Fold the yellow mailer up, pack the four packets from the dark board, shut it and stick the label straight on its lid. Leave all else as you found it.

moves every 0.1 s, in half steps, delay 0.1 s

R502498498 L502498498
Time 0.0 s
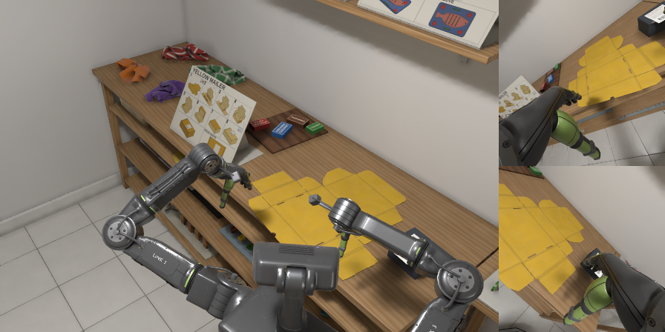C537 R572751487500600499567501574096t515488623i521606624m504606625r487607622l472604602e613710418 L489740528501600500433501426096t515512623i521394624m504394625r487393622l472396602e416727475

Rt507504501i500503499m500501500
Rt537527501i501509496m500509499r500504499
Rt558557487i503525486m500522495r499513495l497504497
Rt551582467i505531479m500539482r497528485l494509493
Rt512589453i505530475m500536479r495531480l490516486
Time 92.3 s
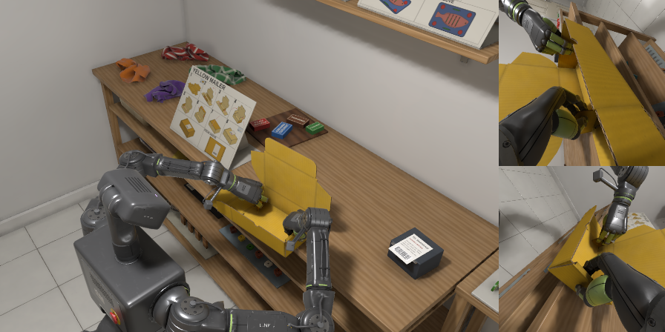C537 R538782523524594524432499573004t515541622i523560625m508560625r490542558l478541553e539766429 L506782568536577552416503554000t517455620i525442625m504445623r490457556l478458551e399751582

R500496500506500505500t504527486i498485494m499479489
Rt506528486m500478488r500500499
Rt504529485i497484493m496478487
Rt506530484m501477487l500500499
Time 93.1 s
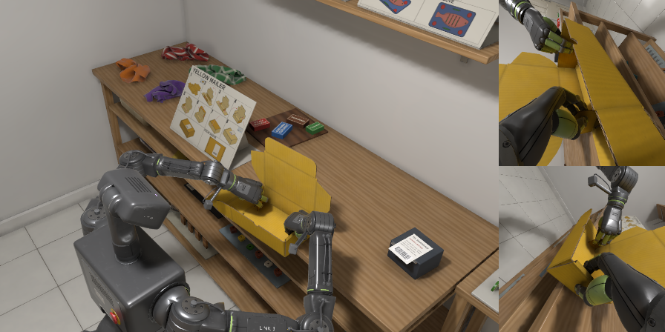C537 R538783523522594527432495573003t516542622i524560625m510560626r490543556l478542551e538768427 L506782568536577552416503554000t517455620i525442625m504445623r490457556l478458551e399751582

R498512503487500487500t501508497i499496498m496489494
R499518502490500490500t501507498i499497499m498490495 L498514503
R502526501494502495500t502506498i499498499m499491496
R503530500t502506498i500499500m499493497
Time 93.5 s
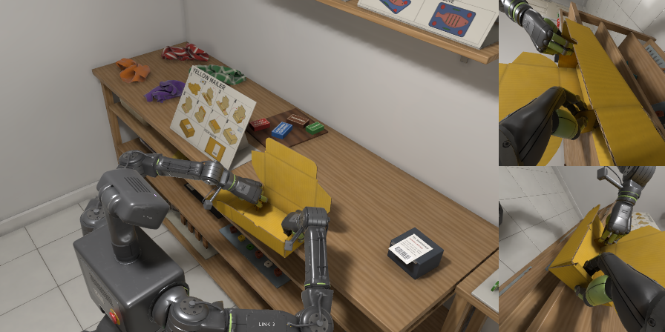C537 R538784523529593521431505573005t516539623i523559624m506558624r490543556l478542551e538766430 L506782568536577553416503554000t517455620i525442625m504445623r490457556l478458551e399751582

R504532498496500499500t502506498i500500501m499494498
R504530498i500501501m500496499
Rt500507498i500498499m500497500
Rt500506498
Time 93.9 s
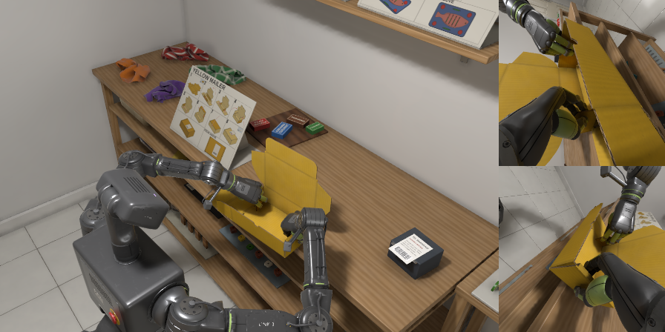C537 R538785524531593520432507573006t516537623i523559624m506558624r490544555l478542551e538766430 L506782568536577553416503554000t517455621i525442625m504445623r490457556l478458551e399752582

hold
Ri500499500
hold
R504528495t501508498m500496499
R504530495t502519492i498493497m500491496r500499503l501499502
R504532495t504532484i497486494m499485492
R504534495t505536480i497484493m499483491r500499502l500499501
hold
Rl500500499
Rl500501499 Lt504476487i496514495
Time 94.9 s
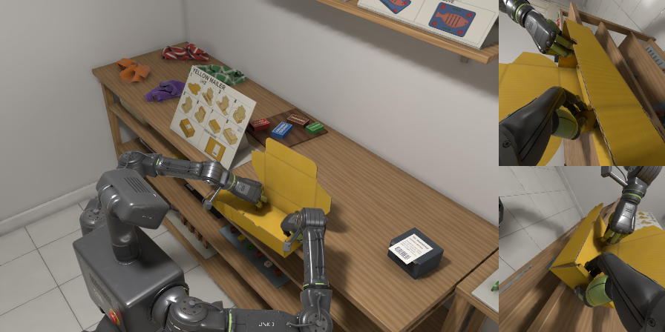C537 R537785524531593520431507572003t515538623i522556624m501556624r490543554l478541552e538766430 L506782568536577553416503554000t517455621i525442625m504445623r490457556l478458551e399752582

Rr500500501
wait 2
Rt503523490i499491496m504489494
Rt500504499i500499500m501498500
Rt500498500i500502500m499502500
Rt500497500i500504500m497504500
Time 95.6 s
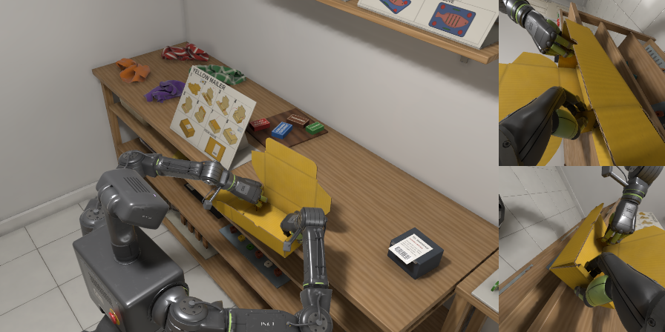C537 R537785524531593520431507572004t515537623i522556624m502556624r490543554l477542551e538766431 L506782568536577552416503554000t516455621i524443625m504445623r490457556l478458551e399752582

R506532495t500497500i500505500m498505500r500500501 Li497515494
hold
Rt500496500i500500501m501501501r500499502l500500501
Rr500499503
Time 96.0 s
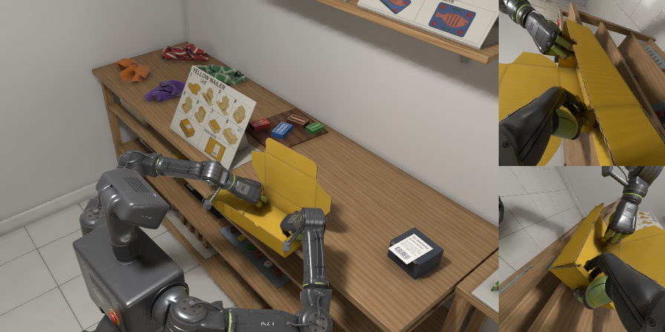C537 R537786524531593520431507572013t515533624i522561624m500561624r490543553l477542551e538766431 L506782568536577552416503554000t516455621i525443625m504445623r490457556l478458551e399752582

Rt500496501i501502501m502502501r500498508
Ri501504500m503504500r501498512l501499504
R508520493m503504500r501498513l502497506
R506500495492502501500i501503500m504503500r501499513l501498504
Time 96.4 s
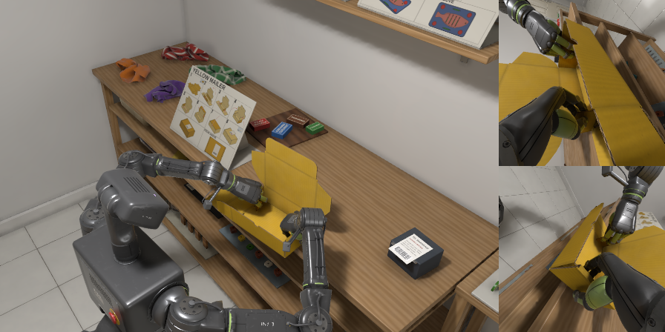C537 R537785524531593521431507573019t514529624i523562625m502563625r490541554l477542552e538766430 L506782568536577552416503554000t516455621i525443625m504445623r490457556l478458551e399752582

R507488498491502498500i501502501r500500512
R504492501r499502513l500500502
Rr499502510
Rr499502507
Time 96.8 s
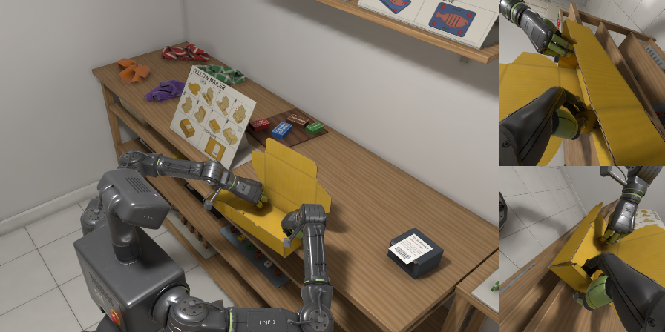C537 R538783523532593517432510573023t514528625i524566626m506566625r490540568l478540556e539764432 L506782568536577552416503554000t517455621i525443625m504445623r490457556l478458551e399751582

Rr500501505l501500501
Ri500498499m501499500r500500504l501500501
Rr500500503
R496506499496500499500t501503499i500497499r500500496
R482504497491500495500t502515496i499492498m499494498r500500494l500500499
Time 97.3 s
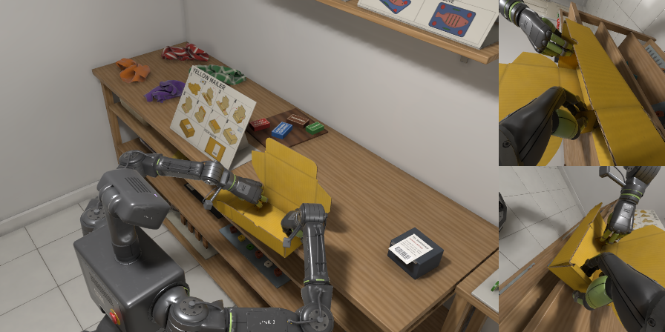C537 R538782523533593517432511573023t515529624i524566625m507566625r490540572l479539559e539764432 L506782568536577552416503554000t517455621i525443625m504445623r490457556l478458551e399751582

R475504493490500493500t503525491i498487496m499489495l500500497
R485504493490500493500t504533485i497482494m499484493r500500497
R495504496494500495500t504532483i497483493m499486493r500500497
R497502500497500498500i498484494r500500497l501501498
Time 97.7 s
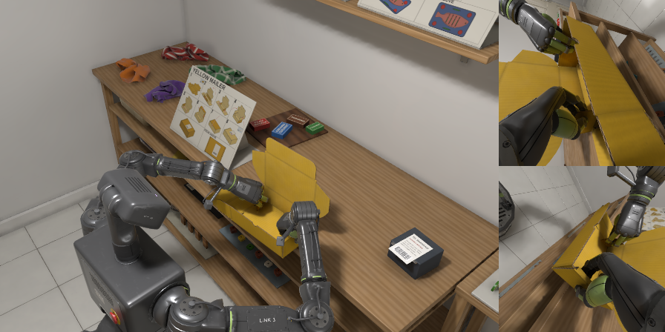C537 R535783521537592511433518572004t515540621i522559623m506559622r490540566l479539556e539762433 L506782568536577552416503554000t517455621i525443625m504445623r490457556l478458551e399751582

Rt504530484m499488495r500500497l501501498
Ri499484494r500500497l501501498
Rr500500497l500500498
Rr500500497l500500498
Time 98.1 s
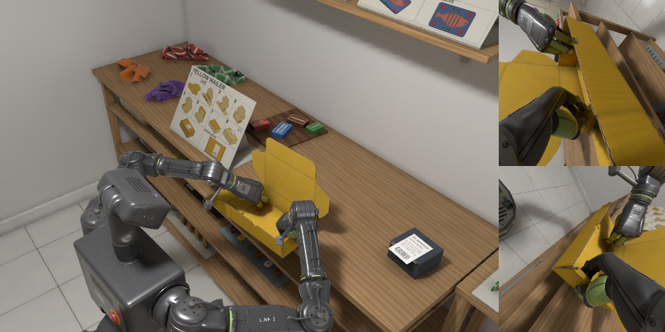C537 R535783521537592511433519572004t515540622i523559624m505558623r490540563l479541554e539762433 L506782568536577552416503554000t517455621i525443625m504445623r490457556l478458551e399751582

hold
Rr500500497l500501498
R501502498502500501500
R502500497505500506500
R504498495511500511500r500501498
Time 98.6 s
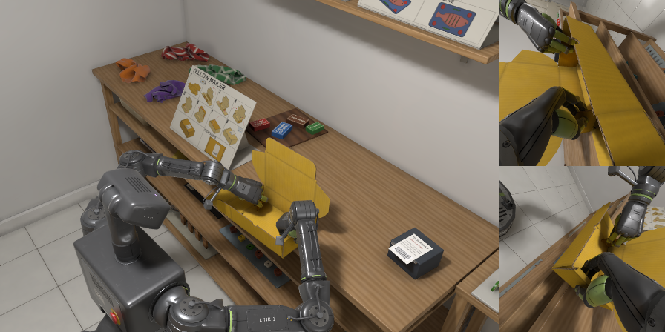C537 R535783521537592511433518572004t515540622i524559624m505558623r490540559l479541551e539763433 L506782568536577552416503554000t517455621i525443625m504445623r490457556l478458551e399751582

R505496494515500514500
R505494494516500515500
R505492494519500517500i496483492m501486493r500501499
R504490495518500516500
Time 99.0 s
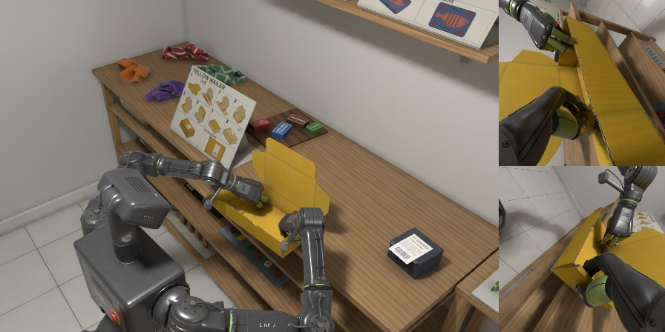C537 R535783521526594522432501573003t515542621i524560624m505560624r490541557l479541551e538767427 L506782568536577552416503554000t517455621i525443625m504445623r490457556l478458551e399751582

Rt504527485i497482492
Rm499484492r499501499
hold
hold
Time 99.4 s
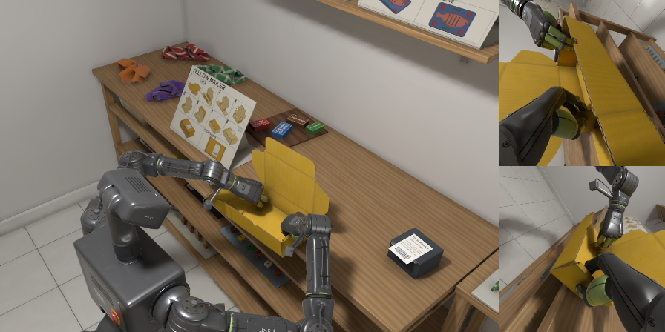C537 R535782521521594527432494573003t516542621i524560624m508560624r490542556l479541551e538769425 L506782568536577552416503554000t517455621i525443625m504445623r490457556l478458551e399751582

Rt503524488i497484494m497487494r500501499 L496506502t502485493i498509497m501508496
Rt502516493i497488496m498490496l500501499 L496500502t500497499i500502499m500502499
Rt501509497i498492497m498494497 L499500502t500502500i500498500m500498500
Rt501504499i499494498m500496498 Lt500503500i500496500m499497500
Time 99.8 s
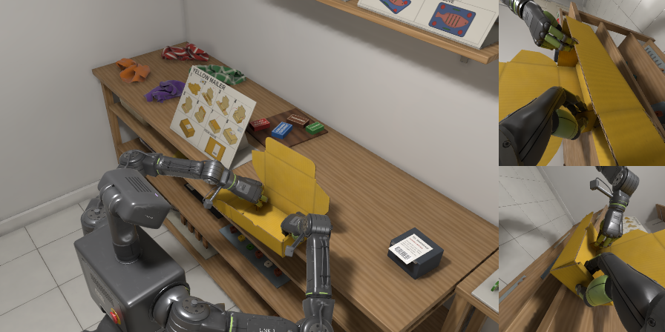C537 R536782521521594527432494573004t515542621i523560625m506561624r490543556l478542551e538769425 L506781569535578552416503554000t517457621i525442625m504444623r490457556l478458551e399751582

Rt501502499i500495498m500497498 Lt500503500m500497500
Rt501501500i500497499m500498499
Rt500499500 Lm500501500
Rt500501500l500499501 L496488495t500506501i500497500m500497500r500501502l500501501
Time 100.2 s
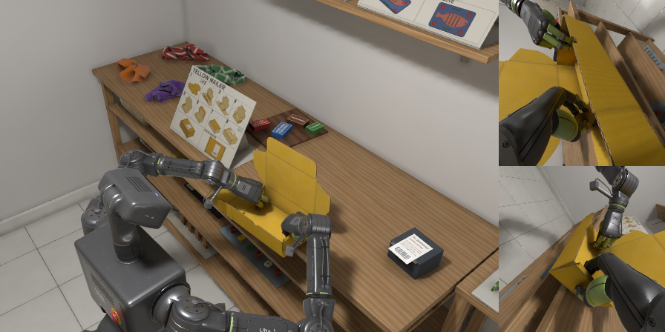C537 R536782521521594527432494573006t515539622i523560625m506561624r490543556l478542550e538768425 L506782569535578552416502553005t516460621i525439625m504441623r490457556l478458551e399751582

Rm500498500 L489450479t499510502i499496500m501495501r500503503l500502504
Rt500502500i500498500m500499500 L488414460496498499500t499514502i499494500m502491501r500502507l501503504
R498498499496504495500r500500501 L514422445474492498500t499510502m502493501r500500505l501501505
R497498500492506491500l501500501 L548452438451484495500t499508501i500495500m502493501r500500503
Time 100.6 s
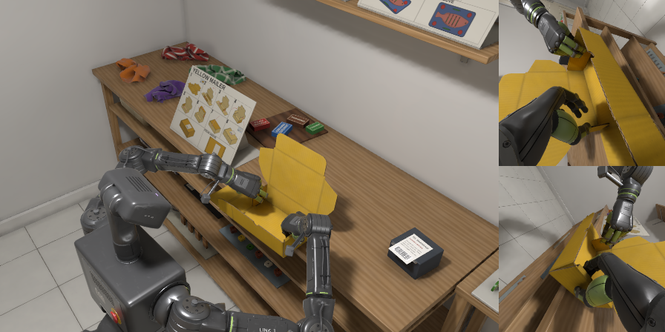C537 R536782521521594527433494574008t515537623i524560625m506560624r490543556l478541551e538768425 L505770563535579550415505552022t515471623i524434625m505435624r490459561l478461555e399747582

R499498502493506492500m500499500 L569474440436480494500i500496500m501495501r500500502l500500503
Rr500499501l501500501 L576480437432478493500t500505500i500494500m501494500r500500502l500501502
R498498499498500499500r500499501 L577482436433478492500t500504500m500496500r500500502l500500502e564518479
Rl500499501 L576486434438478492500m500497500r500500502
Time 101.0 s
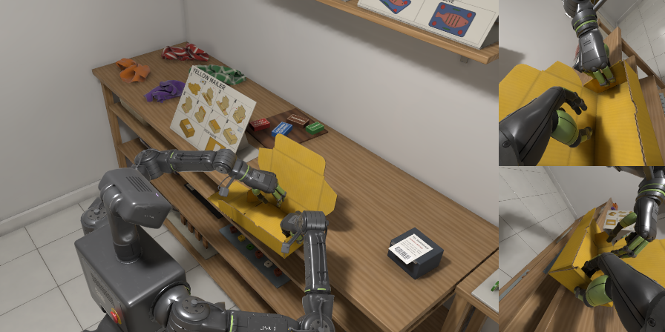C537 R536782521526594522435500576009t515536624i524559625m506560625r490542557l479541552e539767426 L522765546534594508409531527036t515478624i524427625m506427625r490459564l478461558e417749577

Rr500500501 L574506430454484495500
L568524431474490495500r500501501
L543520454490496497500r500501501
L512506484
